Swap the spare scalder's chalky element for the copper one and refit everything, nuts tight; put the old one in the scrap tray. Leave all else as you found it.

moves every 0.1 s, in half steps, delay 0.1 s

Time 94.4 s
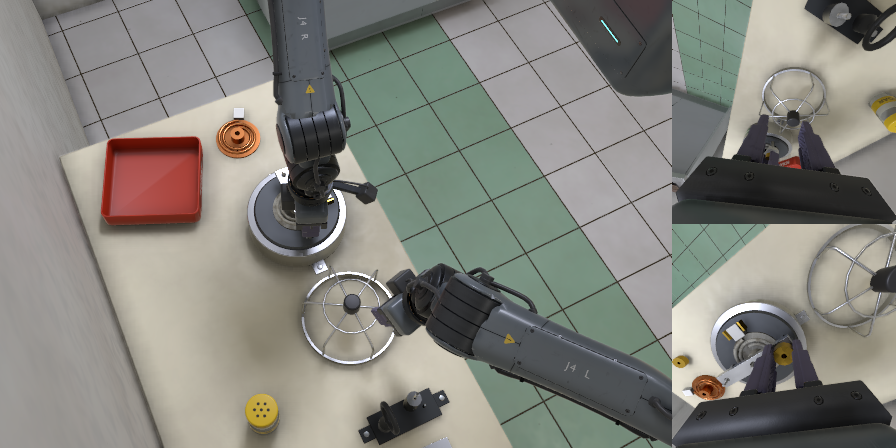C565 R500781378500600500506500400025e491658430 L531766338478594526424500435043e604679277

R499476513500532500500 L481504526500504500500
R498470529500560500500 L462506550500506500500
R498478553500578500500 L448508569500508500500
R499490570500586500500 L444508579500510500500
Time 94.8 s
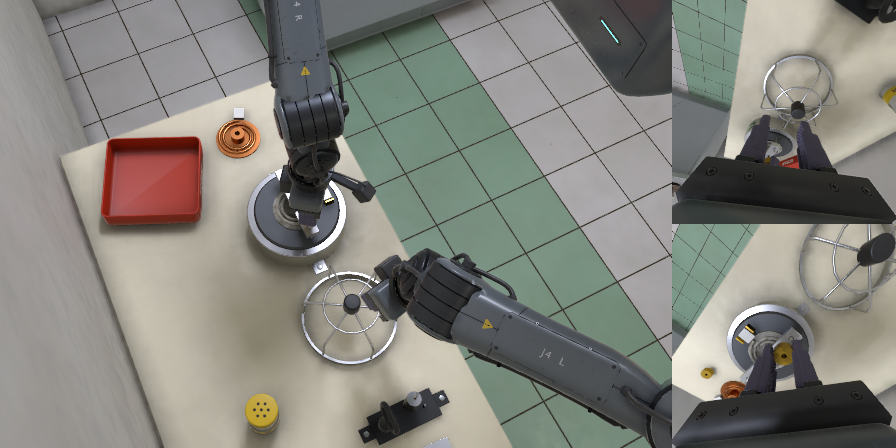C565 R499776383500600500474500403025e489657435 L526767346479594527422500438039e598682280

R497498581501588498500 L443510580500510500500
R496498582500590500500 L443510580498510499500e417518555
R498500583500590500500 L442510579500510500500e417512559
R498502583500590500500 L442510579500510500500
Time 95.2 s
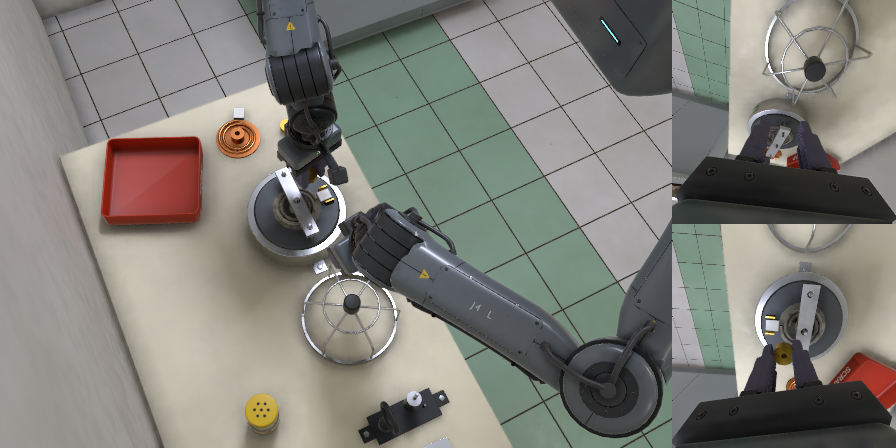C565 R499775401500600500419500442025e484659454 L513769364481594528417500444039e579688291

R499500582500590500500 L443510580500510500500
R499500582500590500500 L443508580500510500500
R498506576500590500500 L446516577500510500500
R499514570500590500500e514512572 L449526572500510500500
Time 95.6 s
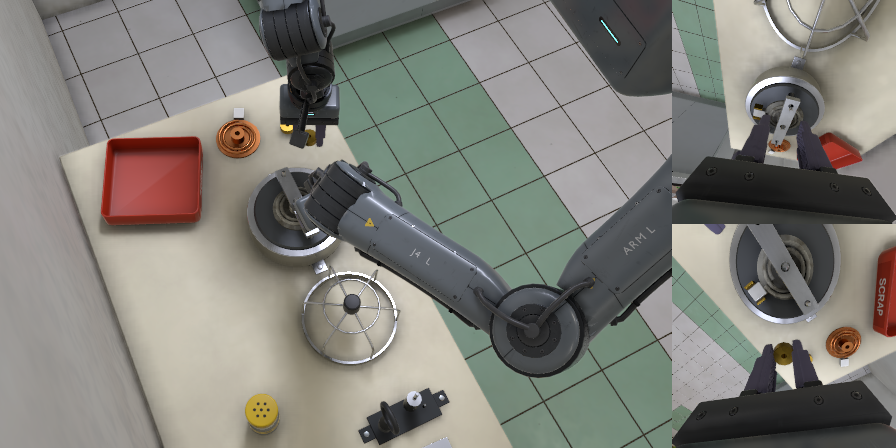C565 R498775419500600500400500507025e484663475 L500772381484594530413500451039e563690306

R499530551500590500500 L465544549499510502500
R499548532500590500500 L483556524501508503500
R502566513500590500500 L496550507
R501576506500588500500 L499534502
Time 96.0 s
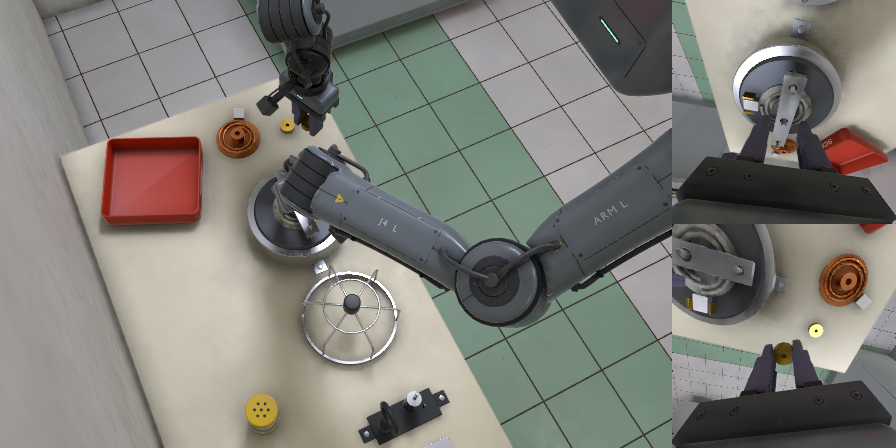C565 R498784429500600500428500570025e488668487 L494782391485594531410500457039e555693321

R500580500500588500500 L498518499500500500500
R501578498500584500500 L501506498
R498562499499560502500e516542489
R500542500499534502500 L500498500500500500461
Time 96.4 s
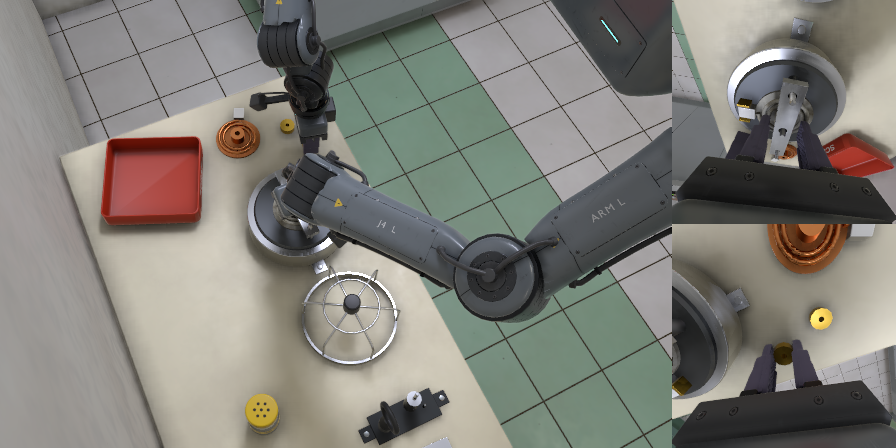C565 R498801429500600501484500599025e492682486 L493785391485594531410500457039e556695323

R500520500
R500506500500504500500 L500500500
hold
hold
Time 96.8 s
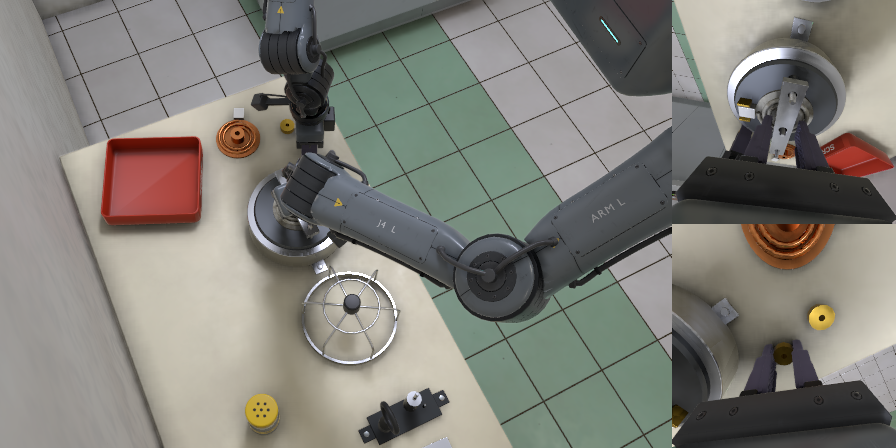C565 R498805429500600500495500600025e494685485 L493785391485594531410500457026e556695323

hold
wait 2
R500502500500498500510 L501488498
R500500500500498500516 L501478498
L500472500
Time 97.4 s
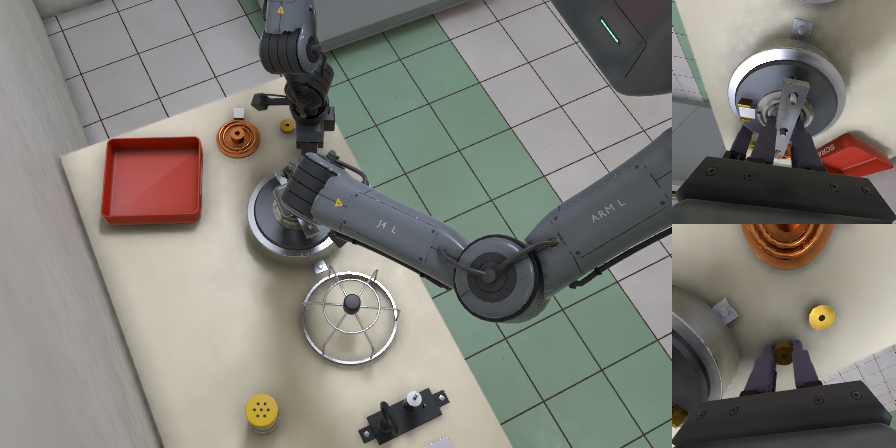C565 R498805429500600500495500600025e494685485 L494784391486594531410500457024e556695322

R500498500 L500470500
R500486500 L506462494
R500472500500504500500 L514458485
R498456499498528503500 L531466461e521482447
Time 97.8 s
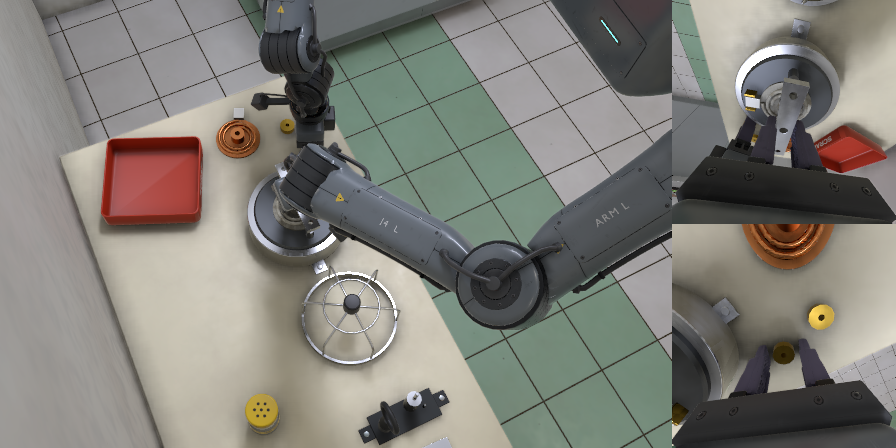C565 R498804429500600500494500600041e493685485 L494777390485594531410500457024e556692319

R497442501496556507500 L549482439
R498432499493574507500 L561494427
R498426499491582506500 L561498427
R497426493490586505500e501478529 L560500426
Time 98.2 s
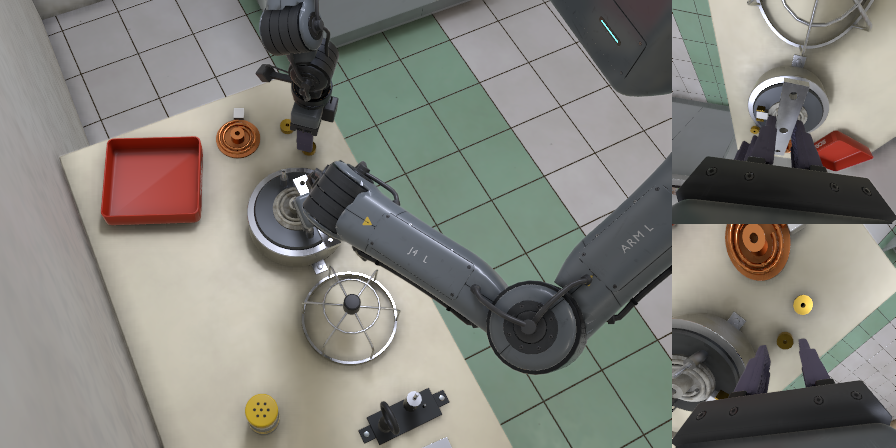C565 R498791429495600498531504595041e494681493 L504772378485594531410500457024e564690305

R495430485490588505500 L560500426
R496446469487586506500 L560500426
R493466454485586505500 L559502428
R493486435483586504500 L553502437e560478457
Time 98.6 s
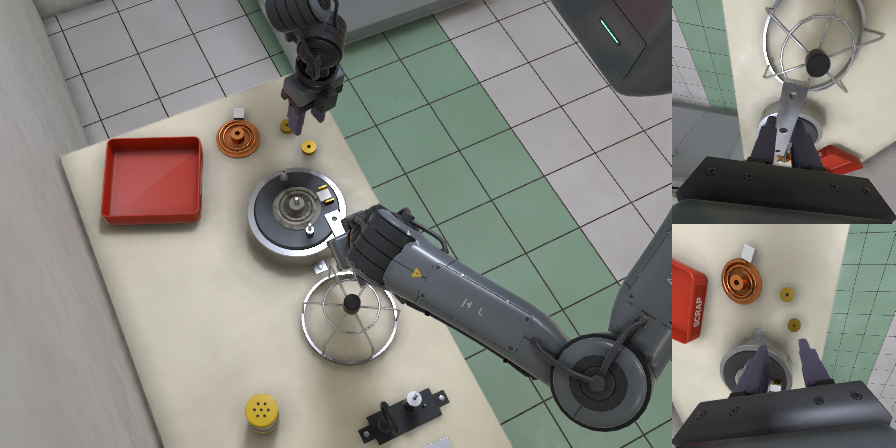C565 R497776425488599494582513555041e494678497 L517772362485594531410500457024e579688291

R489494423482588503500 L541500448
R491500419480586502500 L522500471
R490500421478584501500e499530436 L507500493
R491502424477584500500
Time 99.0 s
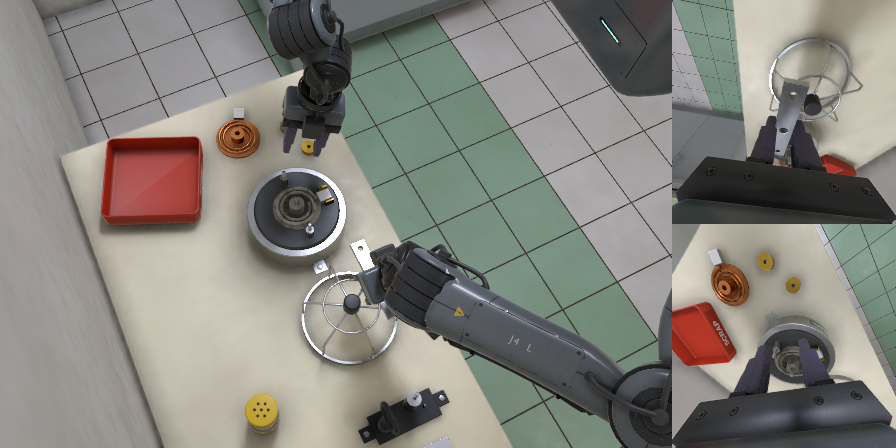C565 R495774409480598491598519491041e493685485 L526773351485594531410500457024e590684284

R490506425474586500500
R495522440474584500500
R494534456474580500500
R496542476477564500500e524534496
